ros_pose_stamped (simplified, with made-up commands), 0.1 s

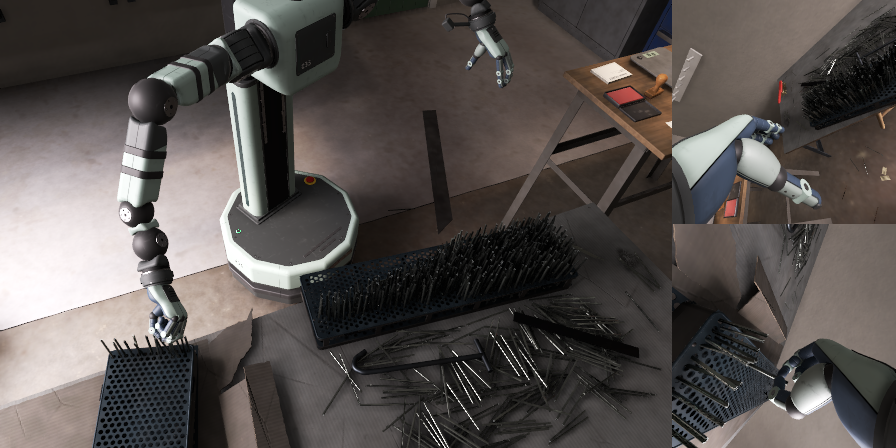R 398 -727 165, 21 -74 -64, 96 28 -1, 0, tips 15 32 90, 16 45 92, 5 37 56, -8 35 50. L 504 220 409, 0 0 -100, -100 0 0, 81, tips 13 10 103, 18 -89 104, 3 -89 105, -11 -90 102. Base. Camera 986 -886 1161, -42 49 -76, 73 68 4
right_pose: {position: {x: 0.3980, y: -0.7266, z: 0.1652}, orientation: {x: 0.542, y: 0.724, z: -0.259, w: 0.338}}
right_gripper: {position: 0.0000}
right_thumb: {thumb_x: 0.0150, thumb_y: 0.0319, thumb_z: 0.0904}
right_index: {index_x: 0.0157, index_y: 0.0447, index_z: 0.0921}
right_middle: {middle_x: 0.0054, middle_y: 0.0374, middle_z: 0.0558}
right_ring: {ring_x: -0.0083, ring_y: 0.0350, ring_z: 0.0498}
left_pose: {position: {x: 0.5040, y: 0.2202, z: 0.4092}, orientation: {x: 0.707, y: -0.707, z: -0.001, w: 0.000}}
left_gripper: {position: 0.0806}
left_thumb: {thumb_x: 0.0126, thumb_y: 0.0103, thumb_z: 0.1033}
left_index: {index_x: 0.0177, index_y: -0.0890, index_z: 0.1043}
left_middle: {middle_x: 0.0034, middle_y: -0.0895, middle_z: 0.1053}
left_ring: {ring_x: -0.0106, ring_y: -0.0901, ring_z: 0.1021}
base: {forward: 0.0000, left: 0.0000, turn_left: 0.000}

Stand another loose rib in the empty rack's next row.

right_pose: {position: {x: 0.3976, y: -0.7262, z: 0.1593}, orientation: {x: 0.542, y: 0.724, z: -0.259, w: 0.339}}
right_thumb: {thumb_x: 0.0148, thumb_y: 0.0345, thumb_z: 0.0892}
right_index: {index_x: 0.0162, index_y: 0.0414, index_z: 0.0900}
right_middle: {middle_x: 0.0054, middle_y: 0.0375, middle_z: 0.0557}
right_ring: {ring_x: -0.0083, ring_y: 0.0350, ring_z: 0.0497}
left_pose: {position: {x: 0.5041, y: 0.2203, z: 0.4091}, orientation: {x: 0.707, y: -0.707, z: 0.000, w: 0.000}}
base: {forward: -0.0001, left: 0.0000, turn_left: 0.000}
